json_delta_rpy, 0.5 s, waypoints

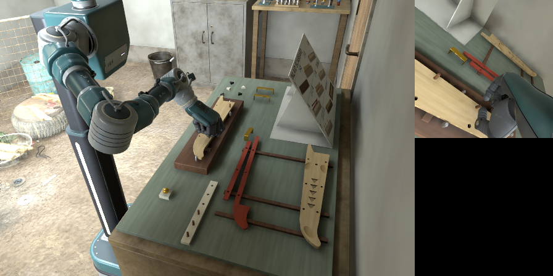R 442 -22 69, 0 0 -100, 100 -1 0, 5, tips 18 33 106, 18 62 108, 6 44 74, -10 40 66, -22 39 59. Base. Camera 747 -845 700, -29 76 -59, 94 32 -4

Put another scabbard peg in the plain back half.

{"arm": {"position": {"x": 21.1, "y": -94.2, "z": 13.4}, "rotation": {"roll": -0.1, "pitch": 0.5, "yaw": 0.0}, "thumb": {"thumb_x": 0.1, "thumb_y": 0.0, "thumb_z": 0.0}, "index": {"index_x": 0.0, "index_y": -0.3, "index_z": -0.1}, "middle": {"middle_x": 0.0, "middle_y": 0.2, "middle_z": 0.6}, "ring": {"ring_x": 0.0, "ring_y": 0.1, "ring_z": 0.8}, "little": {"little_x": 0.2, "little_y": 0.0, "little_z": 0.1}}, "base": {"forward": -0.7, "left": -0.4, "turn_left": 0.0}}
